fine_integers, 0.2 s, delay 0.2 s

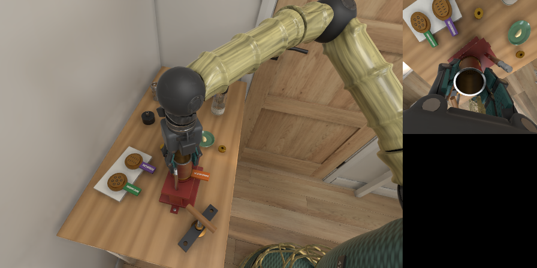R 653 -2 164, 0 -1 -100, -58 -81 0, 53. Camera 489 228 628, 28 -56 -78, -85 -52 7
65343,-174,16378,29855,-9622,94,5276

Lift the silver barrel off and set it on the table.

63182,-2649,18724,30081,-8868,72,4296
